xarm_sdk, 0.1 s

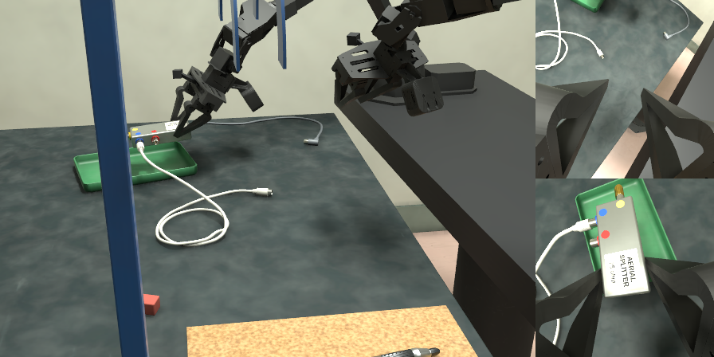R 613 -155 80, 58 1 -82, 9 -99 5, 46. L 354 97 196, 23 -55 -80, -92 -39 0, 40. Camera 683 1096 541, -17 -89 -42, -98 19 -1
right.set_servo_cartesian([612.6, -155.4, 80.1, 176.3, -35.0, 7.4])
right.set_gripper_position(590)
left.set_servo_cartesian([354.1, 96.5, 195.9, 179.9, -36.7, -66.9])
left.set_gripper_position(511)

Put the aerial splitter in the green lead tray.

right.set_servo_cartesian([636.6, -161.7, 75.6, 176.8, -35.9, 5.6])
right.set_gripper_position(458)
left.set_gripper_position(508)
